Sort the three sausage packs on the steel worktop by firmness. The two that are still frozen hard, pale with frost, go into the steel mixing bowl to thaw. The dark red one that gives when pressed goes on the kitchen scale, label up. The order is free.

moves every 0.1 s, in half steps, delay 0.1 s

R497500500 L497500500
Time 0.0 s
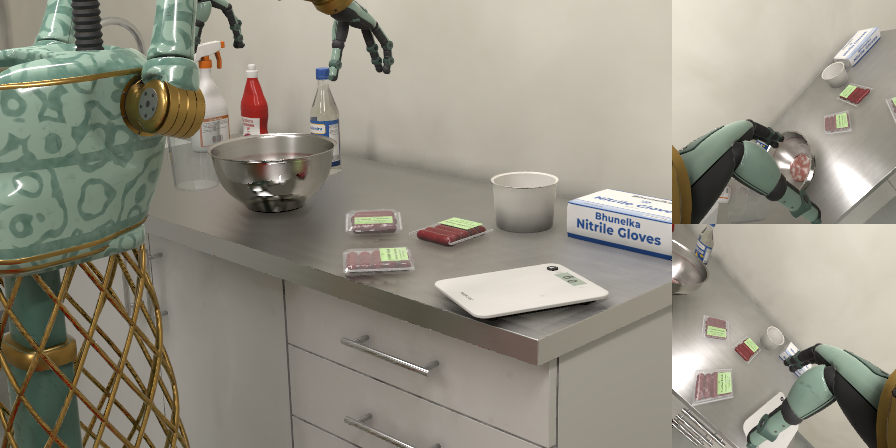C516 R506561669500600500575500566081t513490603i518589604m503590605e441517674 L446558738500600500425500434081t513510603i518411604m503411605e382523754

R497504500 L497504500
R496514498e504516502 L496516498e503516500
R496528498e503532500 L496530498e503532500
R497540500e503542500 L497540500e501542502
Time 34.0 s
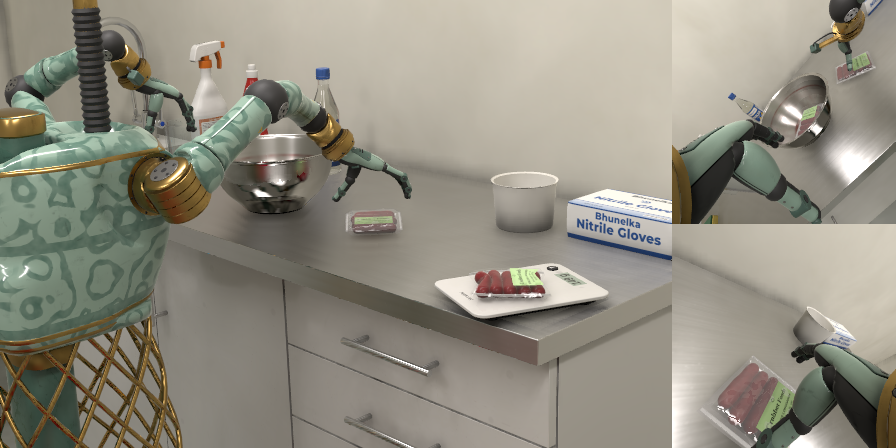C516 R511634752504598517600496498081t512474594i518605594m504606595e468576693 L417601769503600502425504434081t513510603i518411604m503411605e350580769

R500500494
hold
R499502496t500502501i500498502m500498502
R500516494t500505503i500498501m500498501
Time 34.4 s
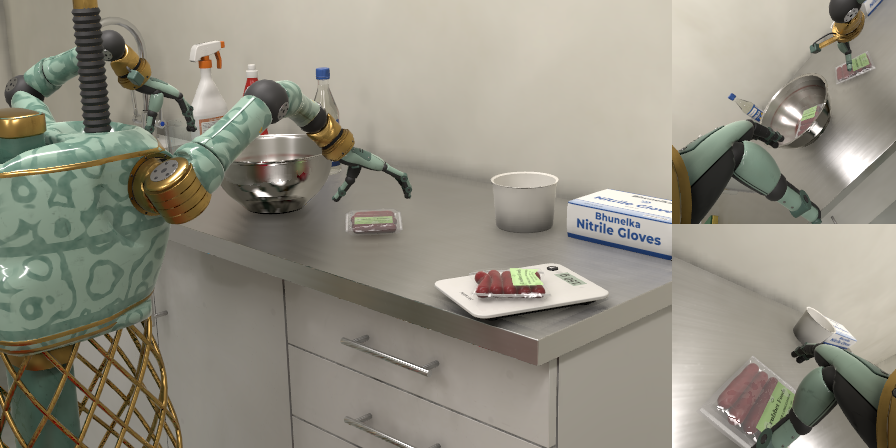C516 R511634752504598518600496498081t513474594i518605594m504605595e468576693 L417601769503600502425504434081t513510603i518411604m503411605e350580769

R502532493t500501501i500498502m500498502
R502542493t500505503i500497502m500498501e511530509
R500542494499500498500t500499499i500500501m500500501
R500536494
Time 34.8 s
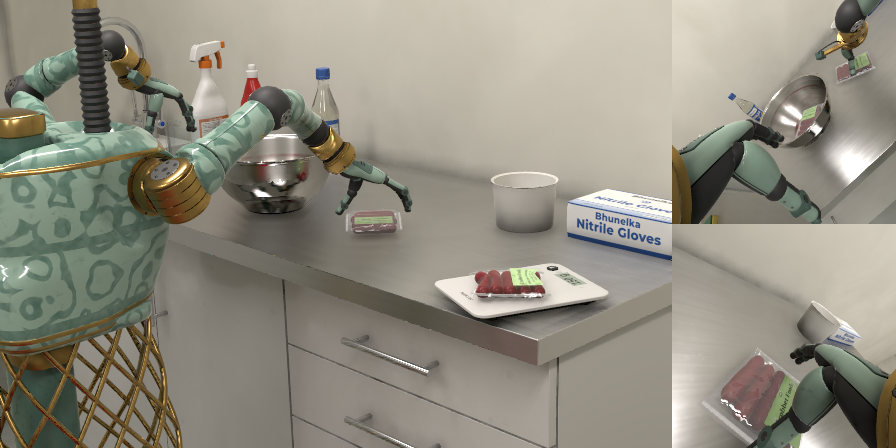C516 R512642752505598517600496498081t513478596i517602596m504603597e469580694 L417601769503600502425504434081t513510603i518411604m503411605e350580769

R499526496i500501499
R497514497
hold
hold
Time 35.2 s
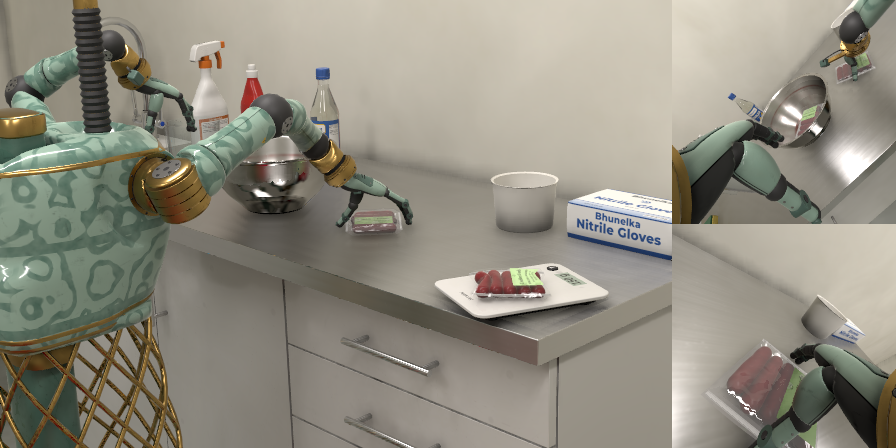C516 R512646752505598517600495498081t513476595i517603595m504604597e469582695 L417601769503600502425504434081t513510603i518411604m503411605e350580769

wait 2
R500500494
R501500492
R501500492
hold
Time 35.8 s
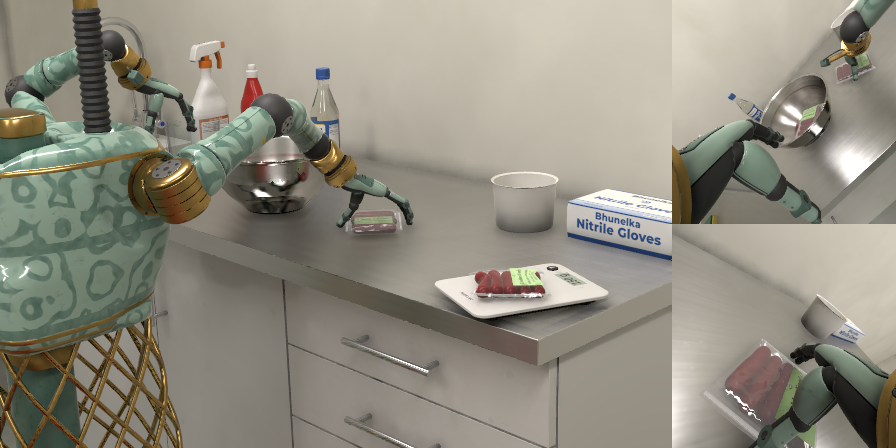C516 R512646752505598517600495498081t513476595i517603595m504604597e469582695 L417601769503600502425504434081t513510603i518411604m503411605e350580769

hold
Rt500499500i500499501m500497502
Rt500502502i500496503m500494504
Rm500494504
Rt500503502i500495503m500494503
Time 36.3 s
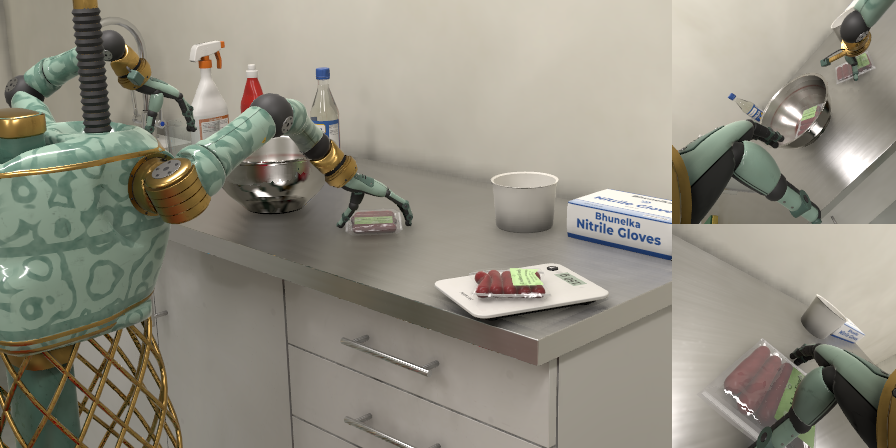C516 R512646752505598517600495498081t513477596i517600598m504599600e469582695 L417601769503600502425504434081t513510603i518411604m503411605e350580769

Rt500503502i500495503m500494503
Rt500503502m500494503
Rt500503502i500496503
Rt500504502i500496502m499494503
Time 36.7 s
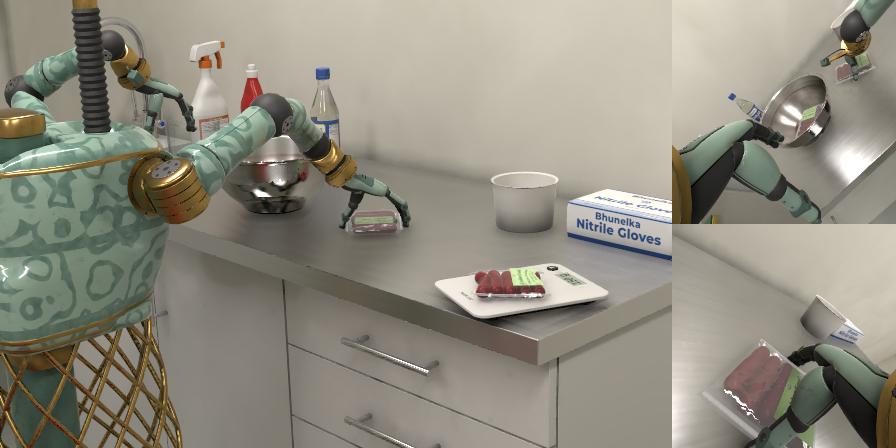C516 R512645752505598517600495498081t513480598i517596600m504596602e469582695 L417601769503600502425504434081t513510603i518411604m503411605e350580769

R499502496t500504502i500496503m499494503
Ri500495503m499493503
Rt500498499i501500500m500492502
Rm500491501
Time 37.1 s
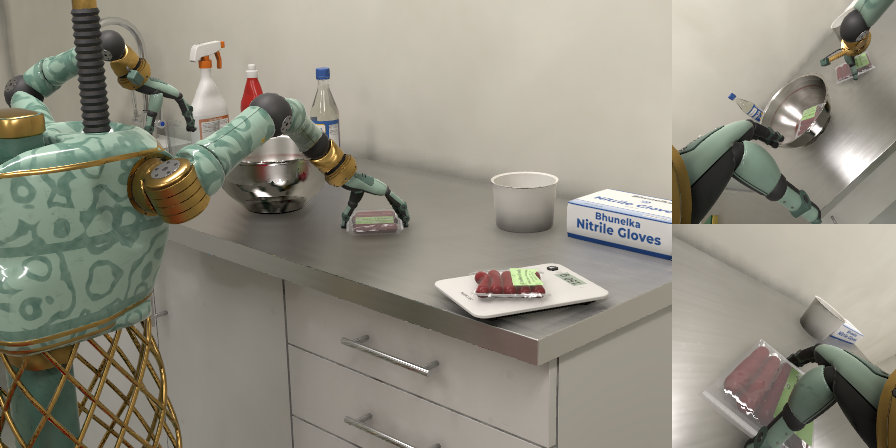C516 R512645752506598517600494498081t513481599i518593603m504593604e469582695 L417601769503600502425504434081t513510603i518411604m503411605e350580769

hold
Ri500501499
Rm499496501
hold
hold
Rt500503501i500497501m500501500
Rt500508503i500493502m500498500
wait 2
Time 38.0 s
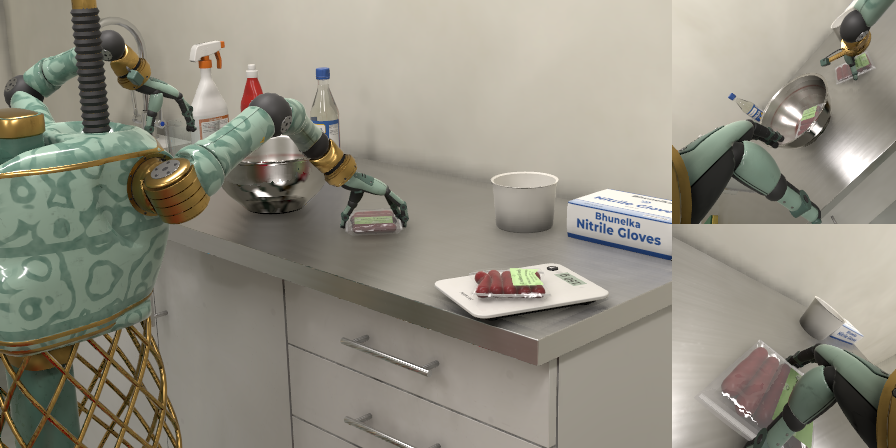C516 R512645752506598517600494498081t513482599i518591603m504591604e469582695 L417601769503600502425504434081t513510603i518411604m503411605e350580769

Rt500505502m500498501
Rt500505502i499492503
Rt500507502m500497501
hold
Rt499508503i499491503m500496501
Rt499508503i499489504
hold
Rt500511503i499488504m500495501
hold
